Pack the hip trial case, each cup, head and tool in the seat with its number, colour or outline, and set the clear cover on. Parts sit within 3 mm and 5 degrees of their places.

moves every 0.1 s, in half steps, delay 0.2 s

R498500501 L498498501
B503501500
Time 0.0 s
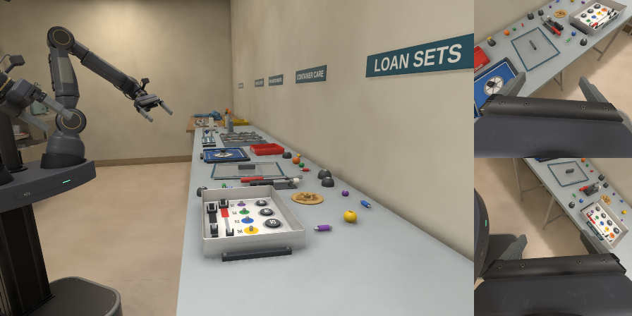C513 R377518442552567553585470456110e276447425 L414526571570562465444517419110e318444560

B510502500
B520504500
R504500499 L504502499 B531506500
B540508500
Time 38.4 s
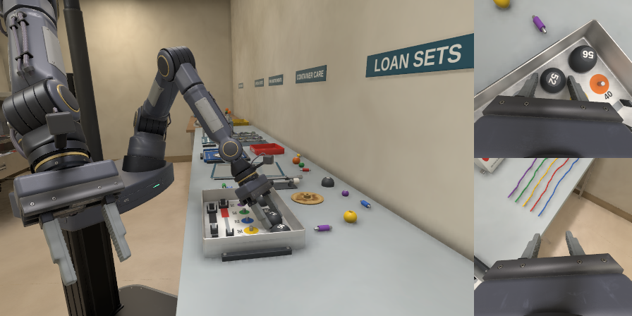C513 R457550323543579456428500430051e399453400 L524589425549581468446500416059e455478469

L503438507
L511418517
L527418537500496500500
L547434559500492500500
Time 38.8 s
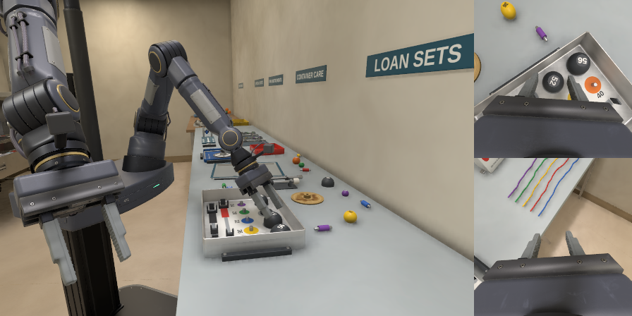C513 R457550323543579456428500430051e399453400 L525576426549581468446500416059e446472469

L559460573500490500500
L565480584500488500500
L566492586500488500500
L566496586500490500500
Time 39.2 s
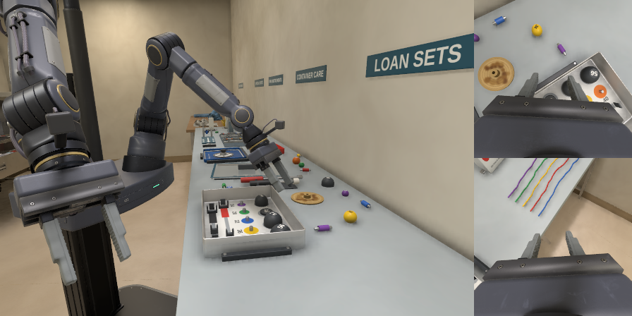C513 R457550323543579456428500430051e399453400 L537566441551581472452500412059e449468475

L569498589501490497500
L567500588501490497500
L567498588500490500500
L569498587500488500500
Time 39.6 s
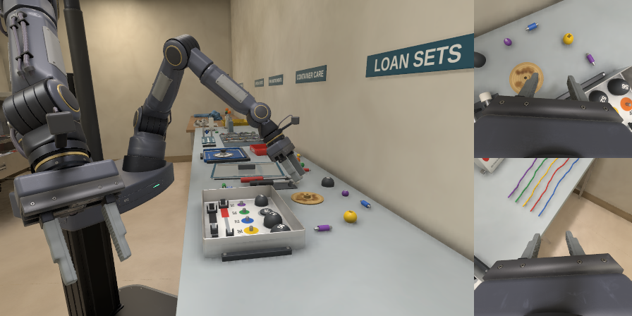C513 R457550323543579456428500430051e399453400 L552566460554581476459501409059e460469484

L565498584500490500500
L566498586500490500500
L566498586499488498500
L565500584499490498500
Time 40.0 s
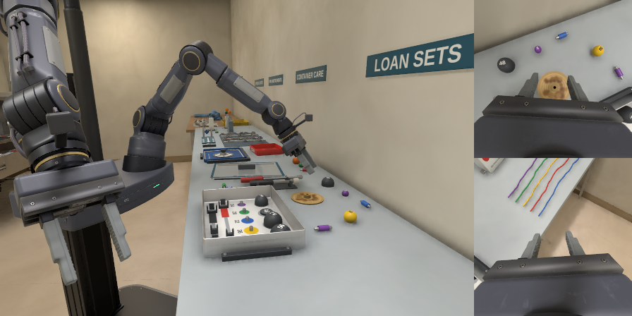C513 R457550323543579456428500430051e399453400 L567566479555581480466500406059e470473491

L565504584500490500500
L563512585500486500500
L554524571499488498500
L538542552
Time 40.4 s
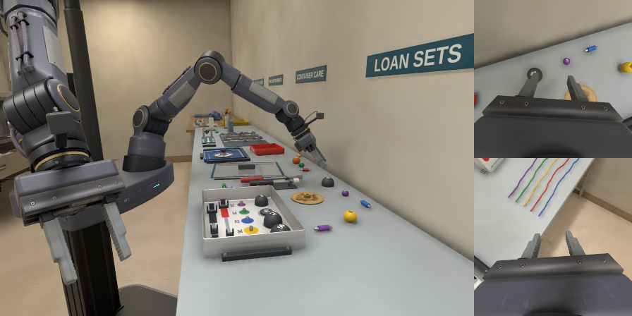C513 R457550323543579456428500430051e399453400 L582568497557581486475500403059e480482498

L521550531
L507540512
L500524500
L497508499500500500500
